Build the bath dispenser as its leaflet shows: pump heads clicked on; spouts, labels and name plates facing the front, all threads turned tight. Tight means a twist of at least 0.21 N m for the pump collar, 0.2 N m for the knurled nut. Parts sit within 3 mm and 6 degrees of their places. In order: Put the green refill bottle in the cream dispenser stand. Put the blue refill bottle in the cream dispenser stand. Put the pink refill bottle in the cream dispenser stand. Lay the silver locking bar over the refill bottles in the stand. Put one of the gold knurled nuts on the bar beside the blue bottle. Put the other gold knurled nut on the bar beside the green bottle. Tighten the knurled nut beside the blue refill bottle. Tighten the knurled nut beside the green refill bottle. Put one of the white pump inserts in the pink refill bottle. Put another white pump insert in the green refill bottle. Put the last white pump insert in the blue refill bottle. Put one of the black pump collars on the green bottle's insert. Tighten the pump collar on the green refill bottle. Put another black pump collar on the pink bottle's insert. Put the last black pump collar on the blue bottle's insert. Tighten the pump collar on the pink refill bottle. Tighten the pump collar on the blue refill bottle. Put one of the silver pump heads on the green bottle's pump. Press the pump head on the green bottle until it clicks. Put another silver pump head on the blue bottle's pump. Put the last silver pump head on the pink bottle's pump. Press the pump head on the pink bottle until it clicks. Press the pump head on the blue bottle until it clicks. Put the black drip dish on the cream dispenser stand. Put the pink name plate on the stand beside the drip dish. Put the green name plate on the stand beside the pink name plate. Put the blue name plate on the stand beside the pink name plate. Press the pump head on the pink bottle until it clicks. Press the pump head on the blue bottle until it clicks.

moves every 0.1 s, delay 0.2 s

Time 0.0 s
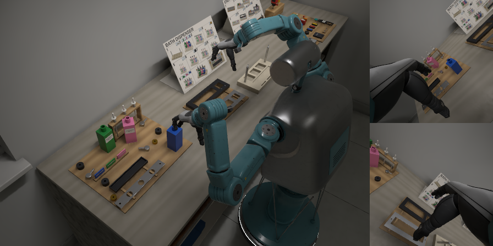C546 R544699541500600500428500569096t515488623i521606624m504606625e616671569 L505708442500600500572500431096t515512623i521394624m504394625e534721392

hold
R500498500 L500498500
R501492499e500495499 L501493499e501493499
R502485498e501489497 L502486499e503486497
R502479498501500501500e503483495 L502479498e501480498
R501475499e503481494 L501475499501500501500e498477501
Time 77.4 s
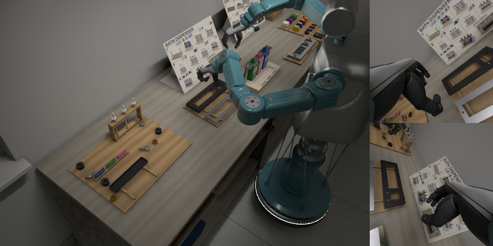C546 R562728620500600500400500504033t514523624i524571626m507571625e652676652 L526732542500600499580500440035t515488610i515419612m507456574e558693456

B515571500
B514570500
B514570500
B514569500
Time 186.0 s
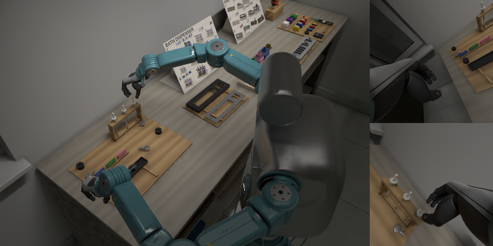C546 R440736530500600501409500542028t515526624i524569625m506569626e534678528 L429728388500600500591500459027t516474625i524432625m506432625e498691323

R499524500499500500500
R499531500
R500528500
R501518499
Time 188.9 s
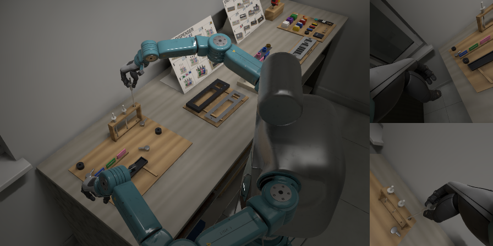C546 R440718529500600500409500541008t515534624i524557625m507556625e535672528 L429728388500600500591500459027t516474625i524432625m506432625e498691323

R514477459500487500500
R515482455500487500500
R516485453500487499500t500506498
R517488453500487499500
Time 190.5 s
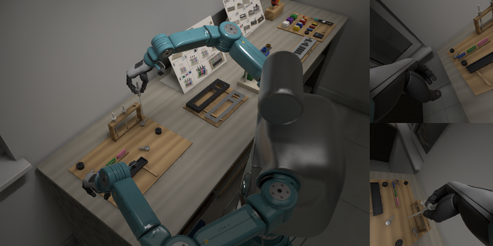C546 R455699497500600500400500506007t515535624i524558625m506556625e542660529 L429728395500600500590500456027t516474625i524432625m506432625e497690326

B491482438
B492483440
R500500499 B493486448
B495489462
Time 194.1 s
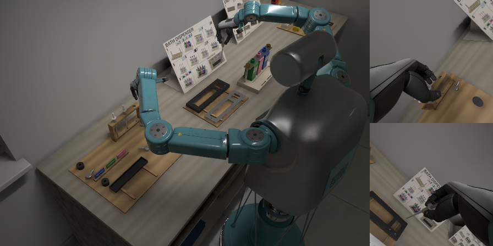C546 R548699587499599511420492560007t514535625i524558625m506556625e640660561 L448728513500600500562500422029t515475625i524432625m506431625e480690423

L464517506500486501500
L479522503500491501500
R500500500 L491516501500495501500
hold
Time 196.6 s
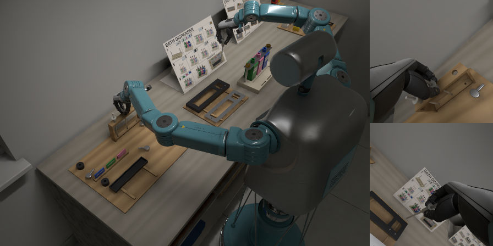C546 R548699587499599511420492560007t514535625i524558625m506556625e640661561 L430749517500600500580500440012t515466625i524439625m506440625e484697438

Lt500497499i499500500m500501499
Lt500493497i499501499m500502498
hold
Lt500495499
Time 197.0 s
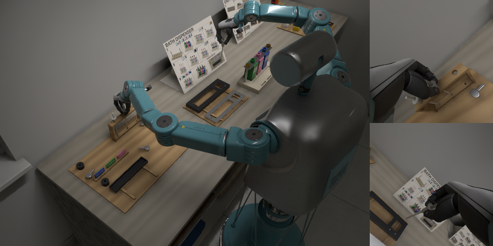C546 R548699587499599511420492560007t514535625i524558625m506556625e640661561 L430749517500600500580500440010t515465624i524441625m506441625e484697438

L500495500m500502500
L500489500
L500482500
L500477500
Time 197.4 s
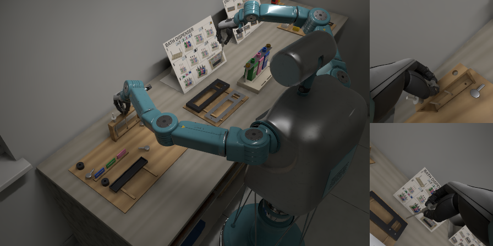C546 R548699587499599511420493560007t514535625i524558625m506556625e640661561 L430748517500600500580500440008t515464624i523440625m506441625e484697438

L500466500
L500456500
L501449500500501500500
L504449501500503500500
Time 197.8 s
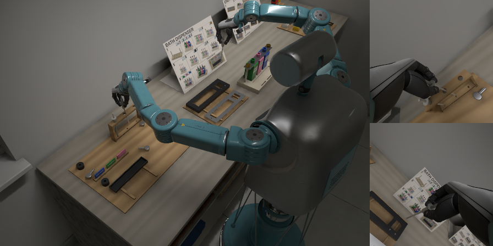C546 R548699587499599511420493560007t514535625i524558625m506556625e640661561 L430736517500600500580500440008t515464624i524440625m506441625e484693438

L518456504500508500500
L534465506500514500500e496484488
L543473507500517500500
R500500500 L547478508500517500500m500503499
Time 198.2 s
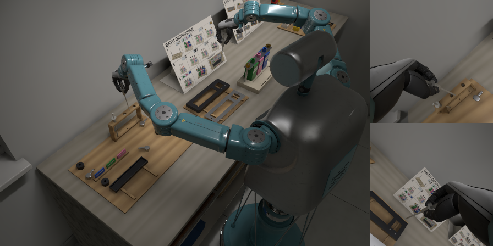C546 R548699587499599511420493560007t514535625i524558625m506556625e640661561 L435716518500600500575500433008t515464624i524440625m506441625e484684438

L549481509500517500500i500503499m500503498
L550482509500518499500t500495498
L549483509500518499500
L547484509500517499500
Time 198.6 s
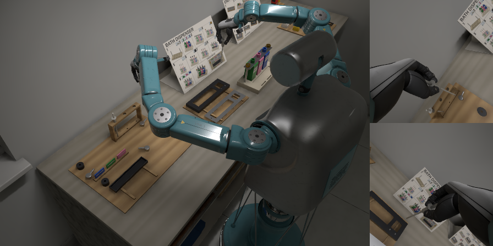C546 R548699587499599511420493560007t514535625i524558625m506556625e640661561 L455706521499600500555501417008t515464624i524440625m506441625e482681432

L540487507499514499500
L531490506500511500500e502493505
L518495503500506500500
hold
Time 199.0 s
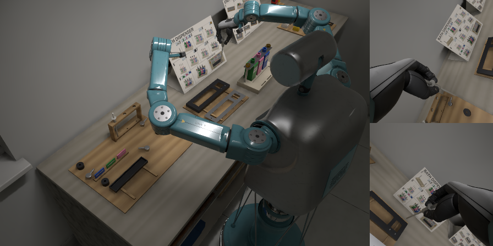C546 R548699587499599511420493560007t514535625i524558625m506556625e640661561 L474700524500600500535500406007t516463624i524441625m507441625e482679433

hold
hold
hold
hold
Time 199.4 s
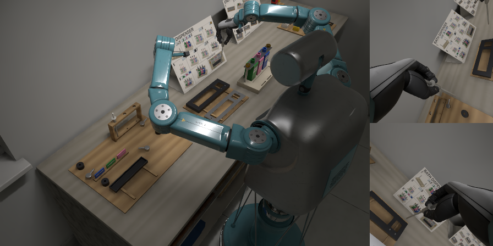C546 R548699587499599511420493560007t514535625i524558625m506556625e640660561 L477699524500600500532500405007t516463624i524441625m507441625e483678434

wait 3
B500497499
B501488495
B502476488
L502499503 B503463482
B503453478
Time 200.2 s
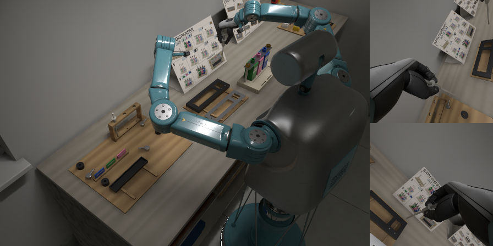C546 R549699589499599511420493560007t514535625i524558625m506556625e642660562 L478699526500600501531501405007t516463624i524441625m507441625e484678436

B503445474
B503440472
B503438471
L501500500 B503439471
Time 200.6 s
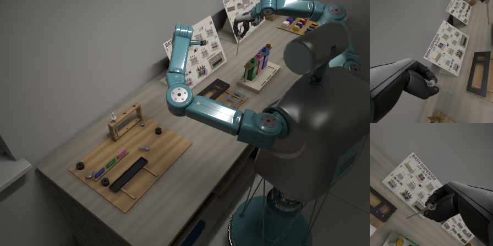C546 R574699607500599511425493565007t514535625i524558625m506556625e665660574 L499699549500600500525500403007t516463624i524441625m507441625e498678458

B503443472
B503449475
B503457480
B502468485
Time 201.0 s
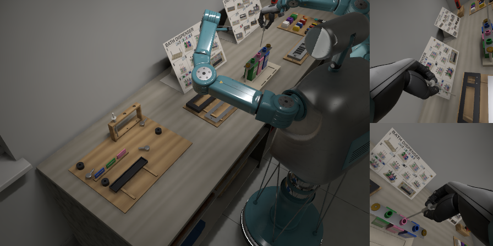C546 R610699628500599511431492572007t514535625i524558625m506556625e696660587 L529699577500600500516500401007t516463624i524441625m507441625e520678487

B501480490
hold
hold
hold
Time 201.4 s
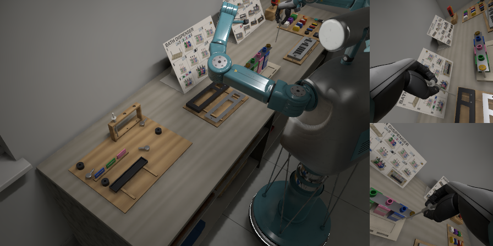C546 R630699639501599511435492575007t514535625i524558625m506556625e715660593 L547699592499600500511500401007t516463624i524441625m507441625e534678502

hold
hold
hold
hold
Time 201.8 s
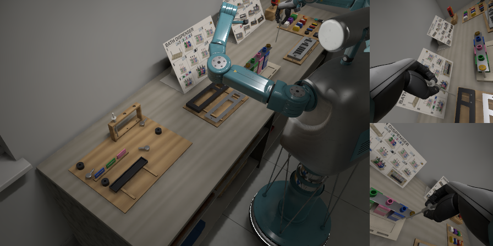C546 R629699638501599511434493575007t514535625i524558625m506556625e714660593 L546699591500600500511500401007t516463624i524441625m507441625e534678502

L511500506500504500500
Rt501506498i500498500 L525500513501508500500
L537501519501511500500
L543502522502514500500
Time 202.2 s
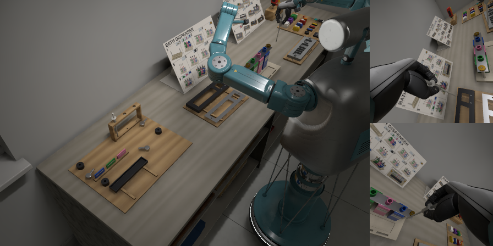C546 R629699638501599511435492575007t514535625i524558625m506556625e715660593 L548699592500600500509500400007t516463624i524441625m507441625e534678503

L547503524502515500500
L548504525502515500500
L548504525502515499500e524500526
L548506524502516499500e526500526
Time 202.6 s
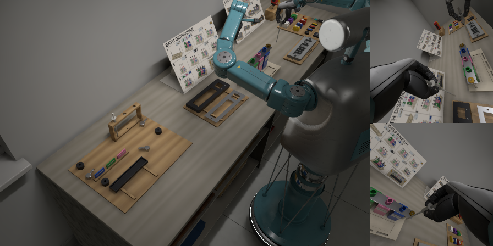C546 R630699638501599511435493575007t515536624i524558626m506557625e715660593 L566700601500600503490503401007t516463624i524441625m507441625e541679512

L546508524502515499500e528502525
L543513523502514500500
L531518516502511500500
L517522508501507499500
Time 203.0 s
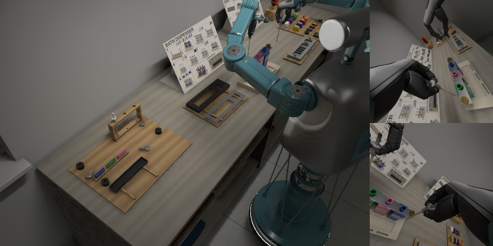C546 R630699638501599511435493575007t515536624i524558626m506557625e715660593 L587703612502600505468505406007t516463624i524441625m507441625e553679524

L505515503
L501507501
hold
hold
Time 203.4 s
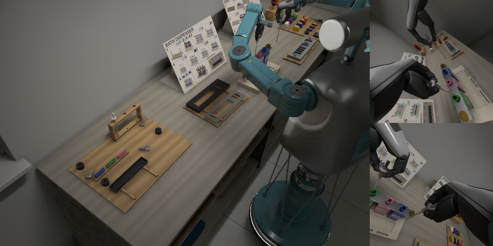C546 R630699638501599511435493575007t515536624i524558626m506557625e715660593 L596710616503600506457506410007t516463624i524441625m507441625e558684528

hold
L499501499503500503500
L499501498504500505500
L499501498503500503500
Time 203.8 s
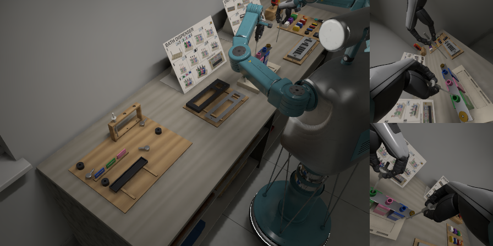C546 R630699638501599511435492575007t515536624i524558626m506557625e715660593 L596710616503600506457507410007t516463624i524441625m507441625e558684528

hold
hold
Rt499505499i499497499
hold
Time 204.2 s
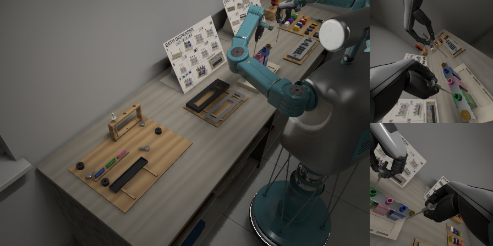C546 R630699638501599511435492575007t515536624i524558626m506557625e715660593 L595711616499599510457509410007t516463624i524441625m507441625e556684527

hold
hold
L501503500
L501514500
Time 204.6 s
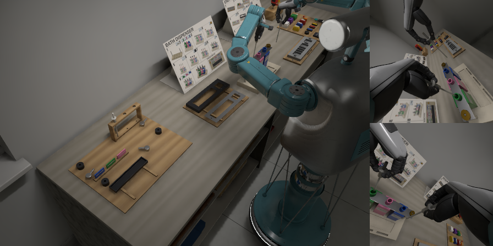C546 R630699638501599511435492575007t514535624i524558626m506557625e715660593 L595711616499599510457509410007t516463624i524441625m507441625e556684527

L500528500
L499540500
L499548500e496523496
L500545500
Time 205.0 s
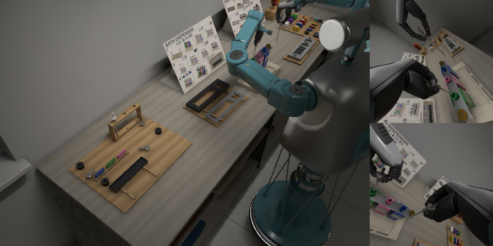C546 R630699638501599511435492575007t514535624i524558626m506557625e715660593 L595719616499599510457509410007t516463624i524441625m507441625e556688526

Rt500505498 L500537500
L500525500
L500516500
L500510500
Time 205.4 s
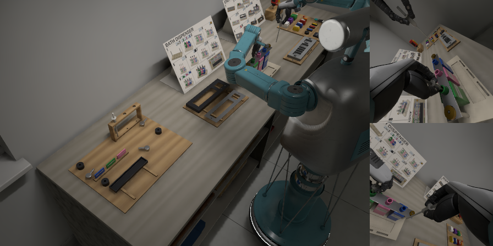C546 R630699638501599511435492575007t514535624i524558626m506557625e715660593 L595737616499599510457508410007t516463624i524441625m507441625e555697525

L500509500
L500506500
hold
hold
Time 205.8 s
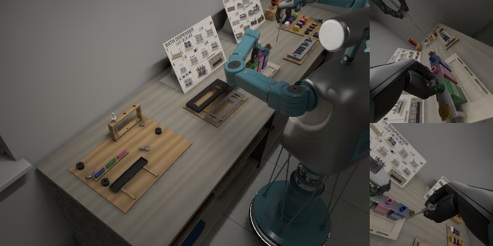C546 R630699638501599511435492575007t514535624i524558626m506557625e715660593 L595741616499599510457509410007t516463624i524441625m507441625e555700524

Lt500497499
Lt500499500i500501500m500501500
Lt500501500i500499500m500499500
Lt500501500i500498500m500498500
Lt500502500i500498500m500498500
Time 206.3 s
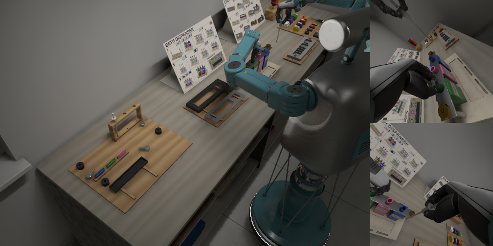C546 R630699638501599511435493575007t514535624i524558626m506557625e715660593 L595741616499599510457509410008t515464624i524440625m507441625e555700524

Lt500502500i500497500m500497500
Lt500507500i500494500m500494500
Lt500508500i500494500m500493500
hold
